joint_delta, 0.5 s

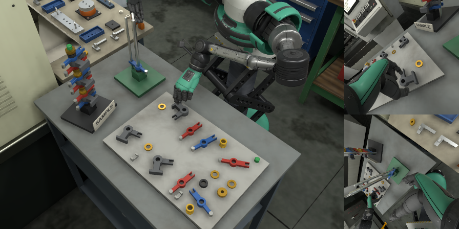R joints 0 76 30 119 121 -81 105, 404 -236 247, -2 99 -17, 40 -15 -90, 96, tips 15 -12 123, 21 106 124, 4 106 125, -13 107 122, -28 104 102. L joints 128 55 -121 135 60 -79 103, 436 165 85, 0 0 -100, -95 -32 0, 27, tips 15 -17 124, 16 -76 126, 6 -43 74, -10 -40 66, -22 -39 60. Torso joints 230. Base. Camera 918 925 1079, -31 -55 -77, -86 50 -1

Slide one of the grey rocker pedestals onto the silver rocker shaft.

R500499501501500499500500t500500500r500500500l500500500 L449489477471437530516487t500493499i500507499m500500499r500500498l500500500 B500500500
